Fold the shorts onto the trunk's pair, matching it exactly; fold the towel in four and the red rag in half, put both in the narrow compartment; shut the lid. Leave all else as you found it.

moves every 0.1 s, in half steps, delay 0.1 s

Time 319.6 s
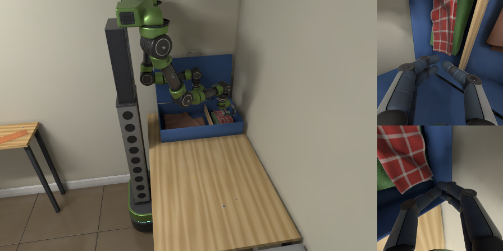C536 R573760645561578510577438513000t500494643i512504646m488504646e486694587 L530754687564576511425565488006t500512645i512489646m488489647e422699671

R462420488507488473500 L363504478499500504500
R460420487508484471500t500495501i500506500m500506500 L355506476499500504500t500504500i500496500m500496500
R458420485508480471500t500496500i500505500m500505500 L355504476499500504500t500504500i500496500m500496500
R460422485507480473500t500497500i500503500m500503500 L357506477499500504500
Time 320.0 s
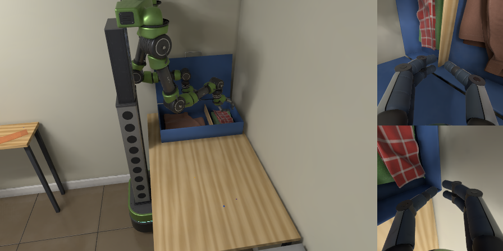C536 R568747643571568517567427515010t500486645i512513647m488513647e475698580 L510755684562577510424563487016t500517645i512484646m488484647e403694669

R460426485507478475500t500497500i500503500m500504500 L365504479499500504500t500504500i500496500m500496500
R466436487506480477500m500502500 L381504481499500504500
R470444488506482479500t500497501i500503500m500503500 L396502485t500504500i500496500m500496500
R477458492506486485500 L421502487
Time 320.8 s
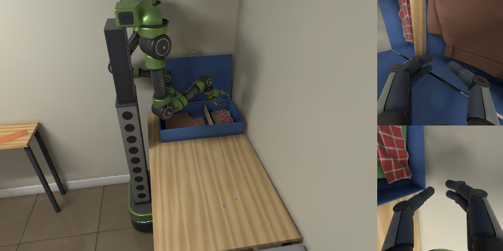C536 R559729640579550535546414520022t500480645i512519647m488519647e461701567 L477756679560579510422561487030t500524645i512477646m488477647e376676666

hold
hold
hold
hold
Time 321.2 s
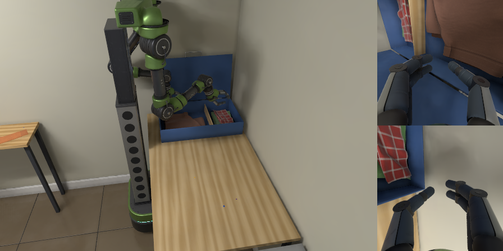C536 R559729640579550535546413520022t500480645i512519647m488519647e460701567 L477756679559580510421560487030t500524645i512477646m488477647e375676667

L500500500
hold
hold
hold
B498498503
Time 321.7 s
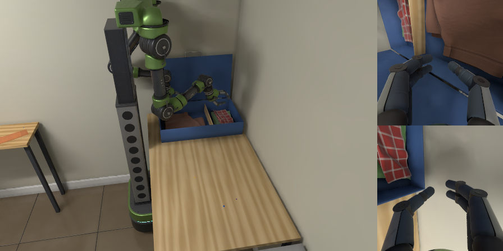C536 R559729640579550535546413520022t500480645i512519647m488519647e460701567 L477756679559580510421560487030t500524645i512477646m488477647e376676666

B493491510
L499500498 B485481522
B476471533
B469463543
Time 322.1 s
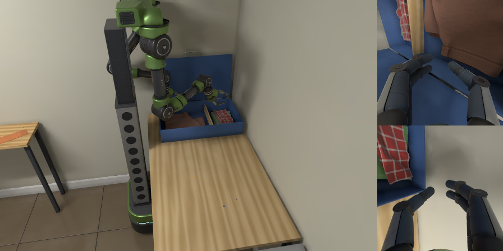C536 R556729642578550538545414522022t500480645i512519647m488519647e459701561 L472757677559580512422560484030t500524645i512477646m488477647e369676657

B464455551
B461450557
B459447560
B459446561
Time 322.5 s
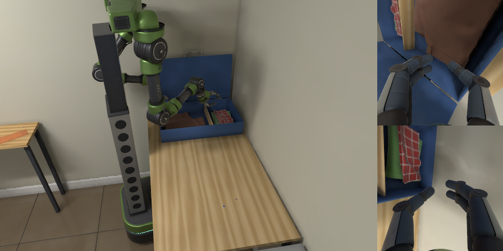C536 R541728638573550547542413527022t500480645i512519647m488519647e456701549 L453756663557580520425560474030t500524645i512477646m488477647e356675634

B460447560
B463452556
L502500501 B467458549
B472466540
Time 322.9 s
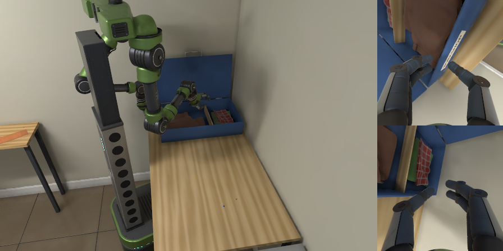C536 R522728631563550560536413534022t500480645i512519647m488519647e456701527 L431756639552580531431561461030t500524645i512477646m488477647e341676589

B479475530
B487485518
hold
hold
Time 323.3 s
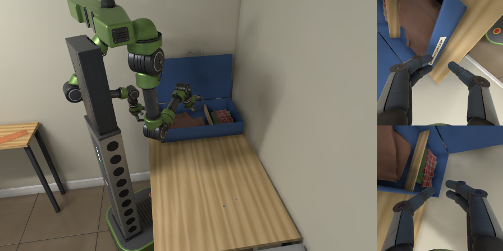C536 R515728627558549565533413537022t500480645i512519647m488519647e456701520 L424756628550579535434561456030t500524645i512477646m488477647e338676575

hold
hold
hold
hold
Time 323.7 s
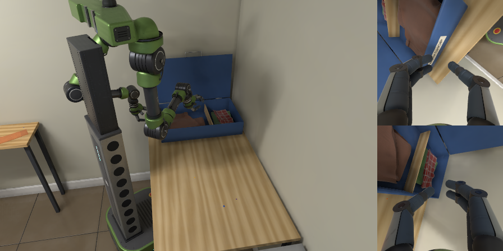C536 R515729629558550564533413537022t500480645i512519647m488519647e456701520 L424757630550580534434560455030t500524645i512477646m488477647e338676575

hold
hold
hold
hold
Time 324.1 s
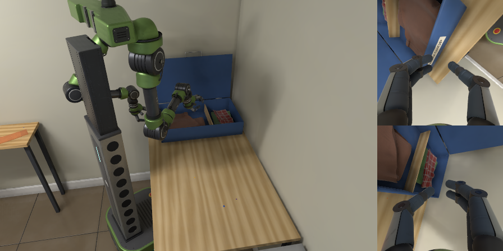C536 R515729628558550565533413537022t500480645i512519647m488519647e456701520 L424756629550580534434560456030t500524645i512477646m488477647e338676575

R498494506500498500500
R499484510502494499500
R497468520505488497500
R498454531507484496500
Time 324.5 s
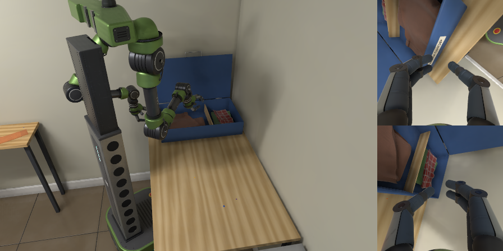C536 R515728629557550565533413537022t500480645i512519647m488519647e456701521 L424757629550580534434560456030t500524645i512477646m488477647e338676575

R497438545510478494500
R495426557512472493500
R495416567515468491500
R495410573515464491500
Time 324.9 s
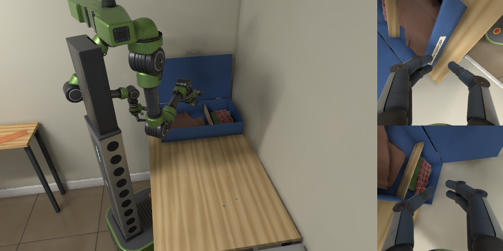C536 R514720635551545573527411536022t500480645i512519647m488519647e458701524 L424756629550580534434560456030t500524645i512477646m488477647e338676575

R494402579517462490500
R493400581517460490500
R495402583519460492500
R495406583518462494500
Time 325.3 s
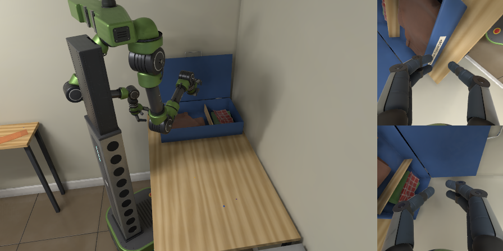C536 R513705647537536585515407533022t500480645i512519647m488519647e462700532 L424757629550580534434560456030t500524645i512477646m488477647e338676575

R495412581516462494500
R494418577516464496500
R494424577516466496500
R494430579515466498500
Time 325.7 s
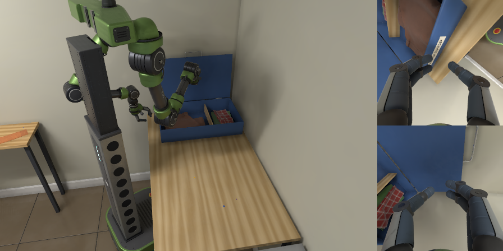C536 R512690661519527594506404526022t500480645i512519647m488519647e468696544 L424757629550580534434560456030t500524645i512477646m488477647e338676575

R494434585517466498500
R493434589516464500500
R493438589516466500500
R493444581514468502500
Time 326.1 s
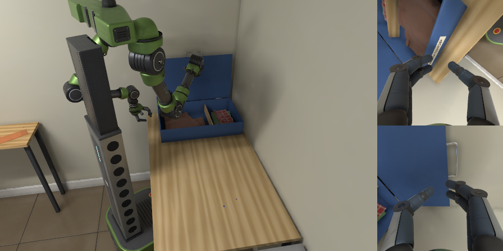C536 R511680675502519598501402519022t500480645i512519647m488519647e474691555 L424757629550580534434560456030t500524645i512477646m488477647e338676575

R495456565512474501500
R496466547508480500500
R497480526506488500500
hold
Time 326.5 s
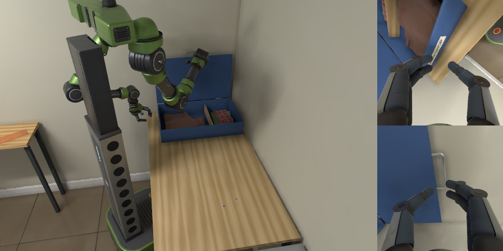C536 R510672687486512598499401512022t500480645i512519647m488519647e480684565 L424757630550580534434560456030t500524645i512477646m488477647e338676575

hold
hold
hold
R496498515
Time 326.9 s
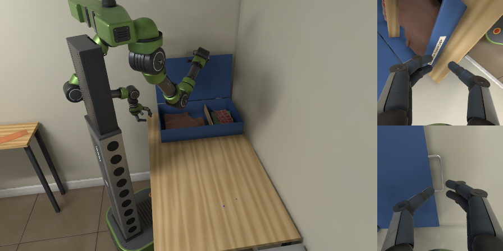C536 R509671688484510598498401510022t500480645i512519647m488519647e481683566 L424757629550580534434560456030t500524645i512477646m488477647e338676575

R492496537
R487494565
R482494582
R482494584
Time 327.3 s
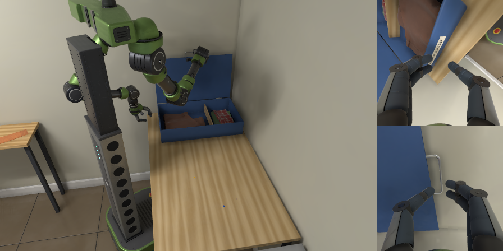C536 R508671695483510598498401510022t500480645i512519647m488519647e481681569 L424757629550580534434560456030t500524645i512477646m488477647e338676575

R485494571
R490494545
hold
hold
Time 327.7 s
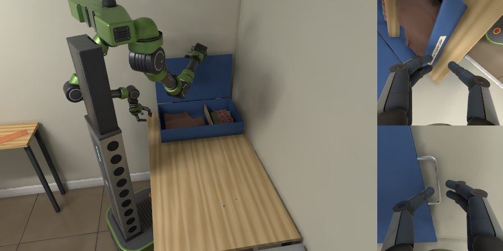C536 R506670706483510598498401510022t500480645i512519647m488519647e482674578 L424757630550580534434560455030t500524645i512477646m488477647e338676575

hold
hold
hold
R497500503502500501500t500501499i500498499m500498499
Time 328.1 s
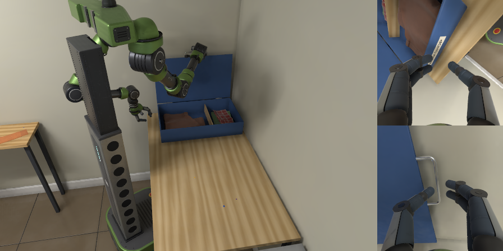C536 R506670706484510598498401510022t500480645i512519647m488519647e482674578 L424757629550580534434560456030t500524645i512477646m488477647e338676575

R497502510504500501500t500505498i500495498m500495498
R495504517506500502500t500501500i500498500m500499500
R494504521t500508497i500493498m500494498
R494504523504500501500t500515494i500488496m500488496
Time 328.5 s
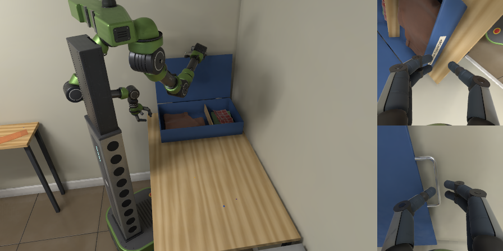C536 R506670709484509598499400508016t500483644i512516646m488516646e482673579 L424757630550580534434560456030t500524645i512477646m488477647e338676575

R493502525t500500502i500500501m500499501
R494500523t500498502i500500501m500500501
R495498519t500492504i500506503m500506503
R497498512t500495502
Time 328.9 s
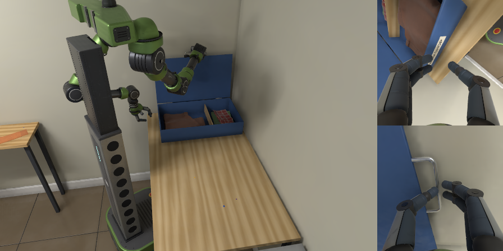C536 R505671713483507598499400507007t500488644i512512646m488512645e482671582 L424757629550580534434560456030t500524645i512477646m488477647e338676575

Rt500496502i500503501
Rt500498501
Ri500495500m500496500
Rt500501500m500495500
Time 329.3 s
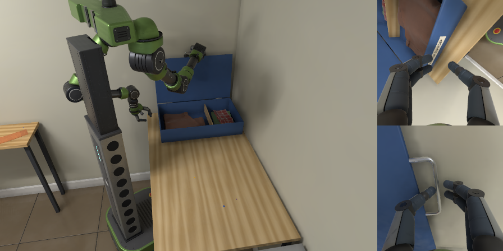C536 R505671715483507598499400507015t500482646i512515647m488515647e482669583 L424757630550580534434560456030t500524645i512477646m488477647e338676575

Ri500494500m500495500
Ri500494500m500495500
Rt500501499i500494500m500495500
Rm500494500
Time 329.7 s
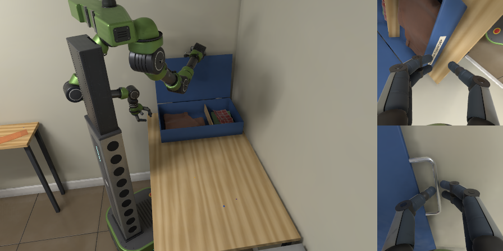C536 R505671714483507598499400507008t500483646i512508647m488509647e482669583 L424757629550580534434560456030t500524645i512477646m488477647e338676575

Rt500508497i500496498m500496498
Rt500517493i500491494m500491494
Rt500524488i500484490m500485491
Rt500524487i500483490m500484491
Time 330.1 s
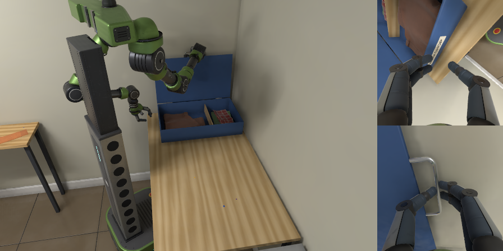C536 R505671715483508598499400507000t500487644i512504645m488504645e482669583 L424757630550580534434560455030t500524645i512477646m488477647e338676575

Rm500485492
Rt500515492i500488494
R499498496i500489494m500490495
Rt500494503i500505503m500505503
Rt500503500i500498500m500498500
Rt500513493i500490495m500490495
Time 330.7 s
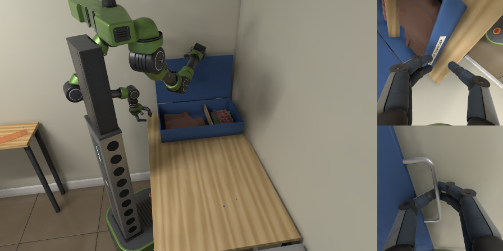C536 R505671714484507598499400507000t500493642i512500644m488501644e482669583 L424757630550580534434560456030t500524645i512477646m488477647e338676575

Rt500498503i500503503m500503503
Rt500494503i500505503m500505503
Rt500497502i500502501m500503501
Rt500501500i500499500m500499500
Rt500512495i500490496m500490496
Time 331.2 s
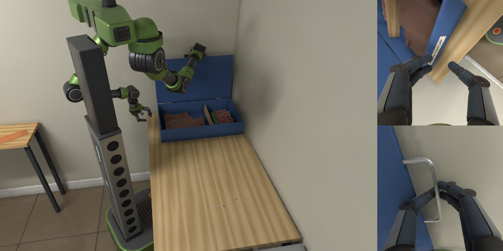C536 R505671714484507598499400507000t500490645i512503646m488503646e482669583 L424757630550580534434560456030t500524645i512477646m488477647e338676575

Rt500520489i500484492m500484492
R501498490494500498500t500521488i500483491m500483491
R503500482485500496500t500514493i500489494m500489494
R503498480483500495500t500506497i500494497m500495497
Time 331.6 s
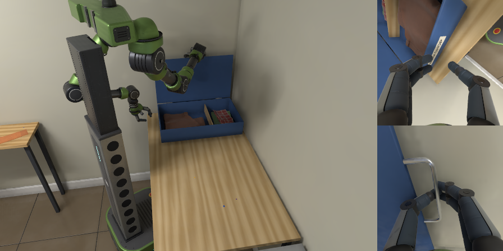C536 R505671714483508598499400508000t500495642i512499645m488499645e482669583 L424757630550580534434560456030t500524645i512477646m488477647e338676575

Rt500499500i500499499m500499500
R501498490t500497501i500502501m500502501
Rt500498501m500502501
Ri500502501m500502501
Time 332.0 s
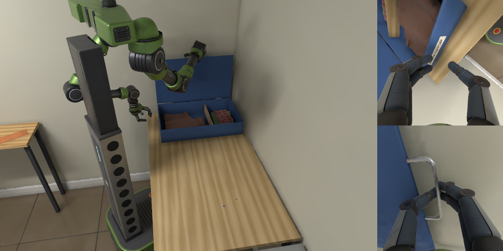C536 R505672712484516597497401515000t500493643i512500645m488500645e482669583 L424757630550580534434560456030t500524645i512477646m488477647e338676575

R499498496498500499500i500502500
R502498484488500499500m500501500
R504498470478500496500i500501500
R507498456468500496500
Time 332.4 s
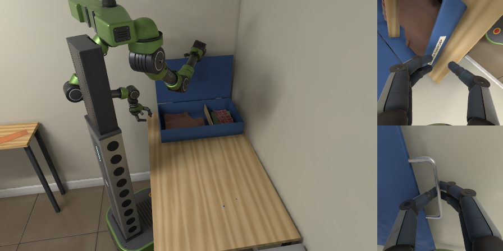C536 R505672711484519597497402518000t500492644i512502646m488502646e482668584 L424757630550580534434560456030t500524645i512477646m488477647e338676575

R507500448466500495500t500504498i500495498m500496498
R509500442466500495500t500514493i500487494m500488494
R510502439470500494500t500522487i500481490m500482490
R511504437478500496500t500521488
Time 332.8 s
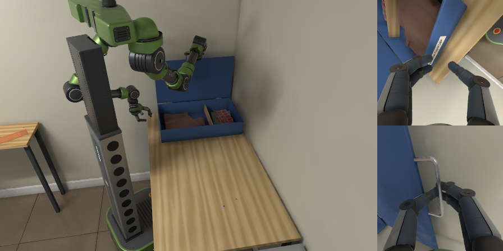C536 R507673704484536592494407536000t500494643i512500645m488500645e483667584 L424757630550580534434560456030t500524645i512477646m488477647e338676575

R509504436486500496500
R509506436
R507506442
R505504458
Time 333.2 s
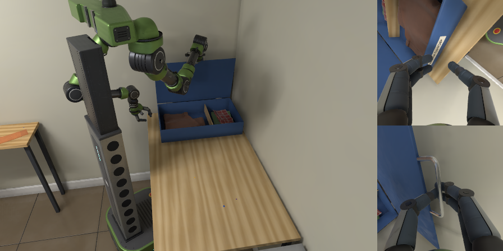C536 R508674694485544589493410543000t500496642i512498645m488499644e483670582 L424757630550580534434560456030t500524645i512477646m488477647e338676575

hold
R501498490
hold
hold
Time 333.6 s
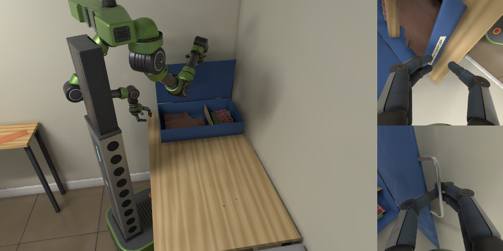C536 R509675691485544589493410543000t500496642i512498645m488499644e483673579 L424757629550580534434560456030t500524645i512477646m488477647e338676575

R503500480
R506506460502500501500
R511512437
R513518419504500501500
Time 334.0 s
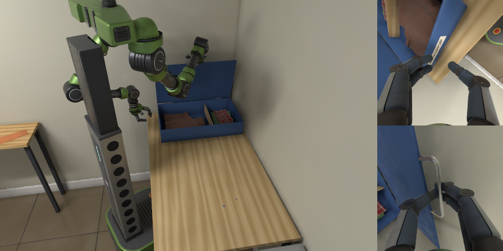C536 R509675688485543589493410543000t500496642i512498645m488499644e483674577 L424757630550580534434560455030t500524645i512477646m488477647e338676575

R515526405506500502500
R515534396508500502500
R516542391510500503500
R517548387512500503500
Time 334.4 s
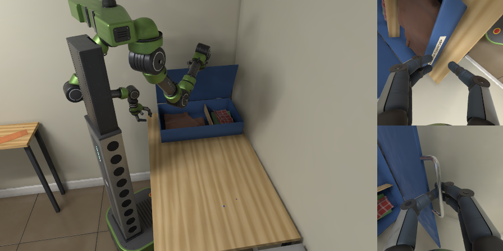C536 R512680674485541590493409540000t500496642i512498645m488499644e482682567 L424757629550580534434560456030t500524645i512477646m488477647e338676575

R519554387514498502500
R517560389514498502500
R516568393514500502500
R515572394514500502500
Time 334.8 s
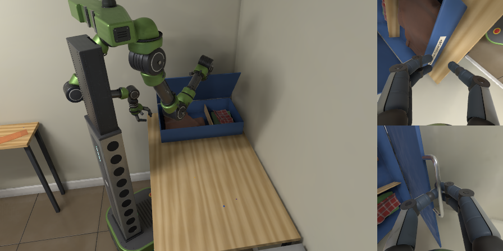C536 R515688657484534593494406533000t500496642i512498645m488499644e478692551 L424757629550580534434560456030t500524645i512477646m488477647e338676575

R514578400516500502500
R515582405514500502500
R514588408514500502500t500516491i500486492m500487493
R513592412510500503500t500510495i500492496m500492496
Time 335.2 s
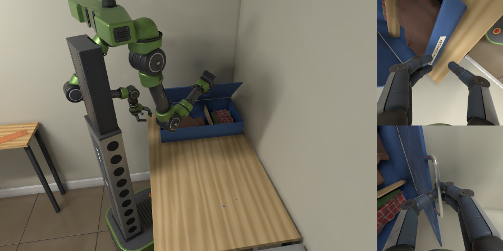C536 R517701641484526595495404526000t500496642i512498645m488499644e471698535 L424757629550580534434560456030t500524645i512477646m488477647e338676575

R511598418510500503500t500504498i500497498m500497498
R512600424510500503500t500497501i500501501m500502501
R510606430510500501500t500497501i500502501m500503501
R511608437508500500500i500502501
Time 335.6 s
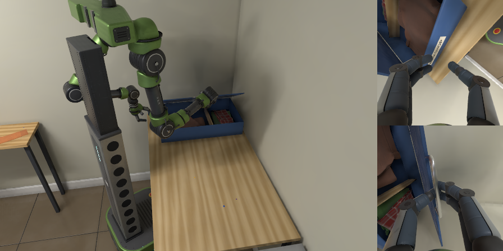C536 R519716629483521596497402520000t500493643i512500646m488500645e463700525 L424757629550580534434560456030t500524645i512477646m488477647e338676575

R507610442506502500500t500503499i500498499m500499500
R507606450504502501500t500513493i500491495m500491495
R505602458t500522487i500484490m500484491
R505594464502500501500m500485491
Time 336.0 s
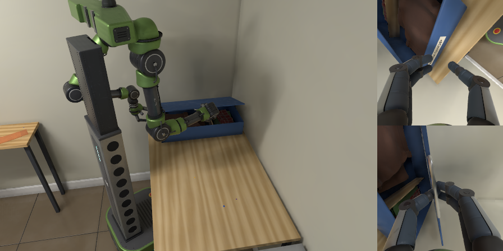C536 R521733620483516597497401516000t500493643i512499645m488499644e459701520 L424757629550580534434560456030t500524645i512477646m488477647e338676575

R504582470
R503570474t500513493i500491495m500491495
R503544482t500507496i500496498m500496498
R501522488t500500499i500501501m500501501
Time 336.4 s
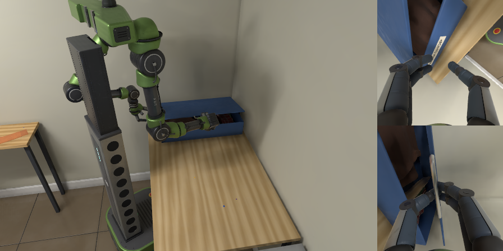C536 R521747616483515597497401515000t500494642i512498644m488498644e459701520 L424757630550580534434560455030t500524645i512477646m488477647e338676575

Rt500496501i500505502m500505502
Rt500506497i500498499m500498499
R499498496500500500500t500516491i500490494m500490494
Rt500522487i500485491m500486491
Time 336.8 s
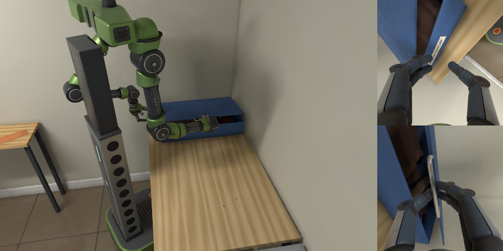C536 R521749615483516597497401515000t500490643i512500645m488500645e459701520 L424757629550580534434560456030t500524645i512477646m488477647e338676575

Ri500487492
Rt500518489i500489493m500489494
R500504492m500490494
R501522490
R502540486500500500500t500517489i500490494
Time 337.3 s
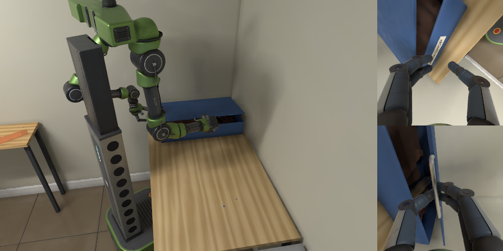C536 R521749616483515597497401515000t500493642i512497643m488497643e459701520 L424757630550580534434560456030t500524645i512477646m488477647e338676575

R504552486t500511493i500495497m500495497
R503556488t500488503i500511504m500511504
R503554490t500490502i500509503m500509503
R500548492500500500500t500496500i500504501m500505501
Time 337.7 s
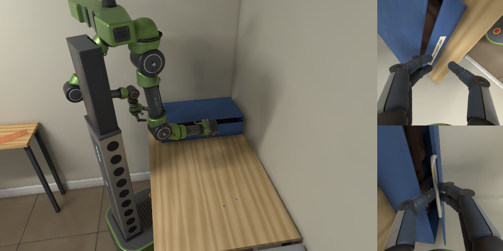C536 R522757614483515597497401515000t500491642i512499644m488499643e461701521 L424757629550580534434560456030t500524645i512477646m488477647e338676575

R501540496t500513494i500492496m500492496
R501532496t500524488i500483491m500483492
R499526496t500522489i500485492m500485493
R499520496
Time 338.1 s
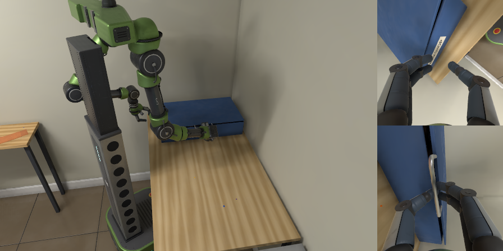C536 R522764613483514598498401514000t500491641i512498643m488498642e464700523 L424757629550580534434560456030t500524645i512477646m488477647e338676575

R499516496t500512494i500492496m500493496
R499514496t500506498i500497499m500497499
R501512496t500500501i500502501m500502501
Rt500494502i500506503m500507503
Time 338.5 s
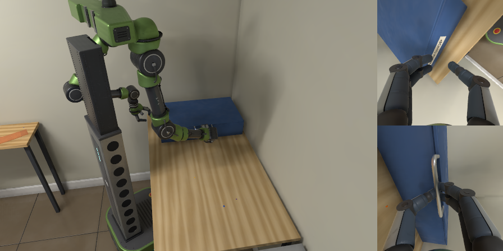C536 R522768613483514598498401514000t500492641i512498643m488498643e465700524 L424757629550580534434560456030t500524645i512477646m488477647e338676575

R500506500t500497501i500503501m500503501
Rt500508496i500493497m500494497
Rt500519490i500485492m500485492
R498500499t500518491i500485492
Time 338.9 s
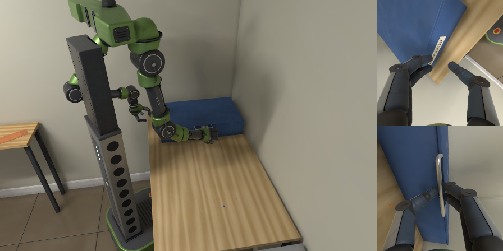C536 R522769613483515598497401514000t500490641i512501644m488501644e466700524 L424757629550580534434560456030t500524645i512477646m488477647e338676575

Rt500514493m500487493
hold
Rt500505498i500496497m500496497
Rt500491503i500512502m500512502
Rt500481505i500521503m500518503
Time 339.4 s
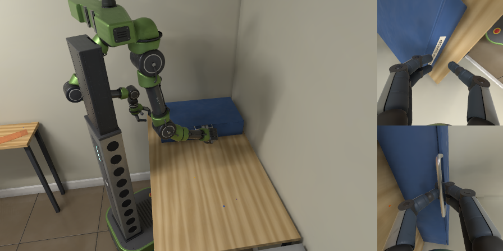C536 R522769613483515597497401515000t500495640i512500644m488500643e466700524 L424757629550580534434560456030t500524645i512477646m488477647e338676575

Rt500481505m500519503
Rt500488503i500515502m500515502
hold
hold
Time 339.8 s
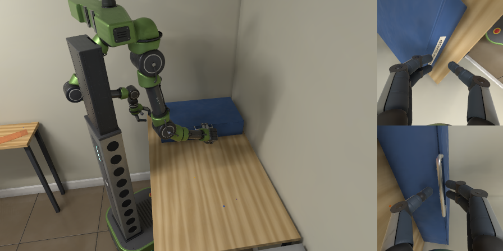C536 R522769613483515597498401515027t500476645i512520647m488520647e466700524 L424757629550580534434560456030t500524645i512477646m488477647e338676575

R501498498t500499500i500503500m500503500
R501496488
R505494472t500498500i500502500m500502500
R506492454
